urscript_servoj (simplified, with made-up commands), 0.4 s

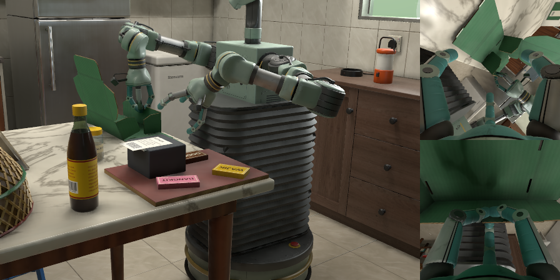R joints 106 16 -96 91 -106 109 -24, 479 -31 64, -7 0 -100, -46 -89 4, 0, tips 0 -6 142, 6 2 141, -9 4 142. L joints 75 73 -58 116 -89 70 19, 475 240 111, 35 -68 -64, 92 11 38, 119, tips 0 66 147, 59 -34 147, -59 -34 146. Torso joints 138. Base. Camera 1194 1570 453, -51 -81 -27, -85 53 2
right: servoj([1.8562, 0.2838, -1.6751, 1.5865, -1.8438, 1.9057, -0.4213])
right: rq_move(255)
right: set_thumb([0.000, -0.006, 0.142])
right: set_index([0.006, 0.002, 0.141])
right: set_middle([-0.009, 0.004, 0.142])
left: servoj([1.3014, 1.2679, -1.0200, 2.0300, -1.5505, 1.2304, 0.3281])
left: rq_move(42)
left: set_thumb([0.000, 0.066, 0.147])
left: set_index([0.059, -0.034, 0.147])
left: set_middle([-0.059, -0.034, 0.146])
set_torso([0.138])
set_base([0.000, 0.000, 0.0000])

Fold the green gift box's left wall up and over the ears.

right: servoj([1.9010, 0.1617, -1.7815, 1.2049, -1.7046, 2.1301, -0.8148])
right: rq_move(236)
right: set_thumb([0.000, 0.009, 0.132])
right: set_index([-0.014, -0.008, 0.126])
right: set_middle([0.013, -0.007, 0.127])
left: servoj([1.2358, 1.2796, -1.0800, 2.0476, -1.5580, 1.1069, 0.3322])
left: rq_move(65)
left: set_index([0.054, -0.032, 0.147])
left: set_middle([-0.055, -0.032, 0.147])
set_torso([0.140])
set_base([0.000, 0.000, -0.0003])
